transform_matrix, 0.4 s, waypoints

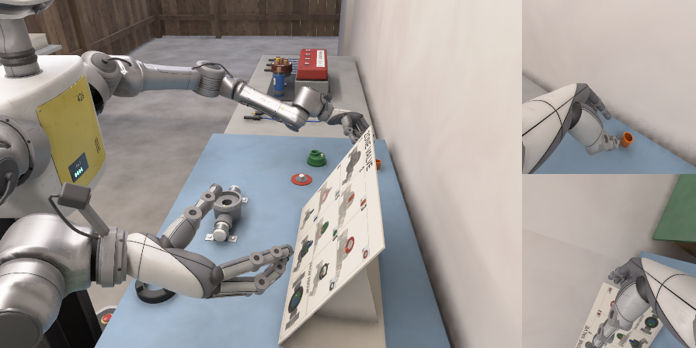R 518 -375 334, 65 76 4, 70 -57 -43, 104, tips 9 -10 133, 25 112 135, 7 113 135, -11 113 131. L 855 368 70, 47 -62 -63, -80 -60 0, 21, tips 14 -24 134, 16 -77 135, 7 -47 80, -11 -43 71. Base. Camera 551 -757 637, -3 85 -52, 100 2 -2
right matrix: 0.300 0.696 0.652 0.518 -0.312 -0.575 0.757 -0.375 0.902 -0.430 0.045 0.334; gripper: 0.104; thumb: 0.009 -0.010 0.133; index: 0.025 0.112 0.135; middle: 0.007 0.113 0.135; ring: -0.011 0.113 0.131
left matrix: 0.378 -0.799 0.468 0.855 -0.504 -0.601 -0.620 0.368 0.777 -0.001 -0.630 0.070; gripper: 0.021; thumb: 0.014 -0.024 0.134; index: 0.016 -0.077 0.135; middle: 0.007 -0.047 0.080; ring: -0.011 -0.043 0.071
base: 0.000 0.000 0.000

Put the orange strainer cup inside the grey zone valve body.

right matrix: 0.300 0.696 0.652 0.519 -0.311 -0.575 0.757 -0.376 0.902 -0.429 0.044 0.334
left matrix: 0.378 -0.799 0.468 0.882 -0.504 -0.601 -0.620 0.321 0.777 -0.001 -0.630 0.028; ring: -0.011 -0.043 0.072
